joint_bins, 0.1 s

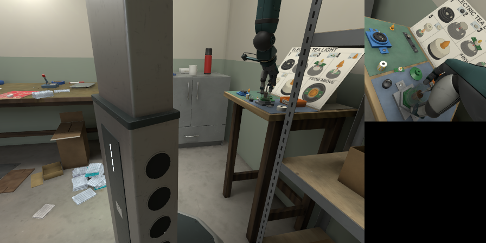R joints 1 82 96 -35 0, 566 2 869, 0 0 -100, 100 -3 0, 33, tips 15 14 125, 15 80 126, 6 43 74. Torso joints 936. Base. Camera -270 -431 1034, 58 73 -36, 79 -61 2

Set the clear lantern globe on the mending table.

128 128 128 128 128 65 128 128 128 128 128 128 128 128 128 128 128 128 128
